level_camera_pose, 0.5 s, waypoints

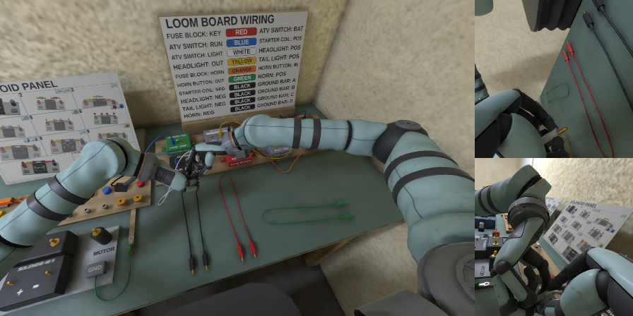R -105 406 306, -43 77 -47, -87 -22 44, 2, tips 13 28 105, 13 50 106, 5 36 62. L -109 428 302, 39 71 59, -83 0 56, 0, tips 14 -30 90, 16 -47 91, 5 -38 52. Base. Head -16 43. Camera 544, 2 74 67, 100 -3 0
R474602326457577453413478544002t500500500i500500500m500500500 L473607326539571559417500556000t500500500i500500500m500500500 B500500500 E500500

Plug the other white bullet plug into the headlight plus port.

R474602326457577453413478544000t501512496i502485495m500500495 Lt505481489i504517489 E499500
